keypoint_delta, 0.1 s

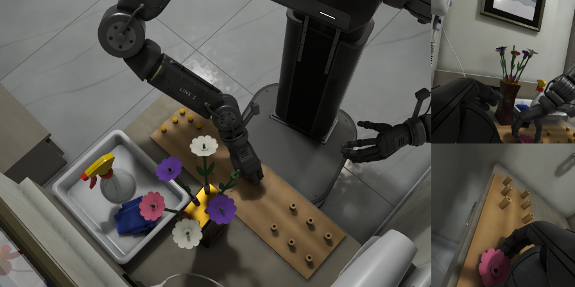R 18 1132 394, 0 100 0, 47 0 -88, 49, tips 15 9 105, 18 70 106, 3 70 106, -8 34 55, -18 33 50. L 255 987 419, -82 47 33, 53 40 75, 81, tips 13 11 103, 17 -89 104, 3 -90 106, -11 -90 102, -24 -88 86. Base. Camera 1912, -6 92 38, 100 6 0

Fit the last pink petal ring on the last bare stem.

R503465499504499486489499512t500503500i500499500m500499500r500500499l500500500 L500500500t500501500i500500500m500500500l500500500 B500500500
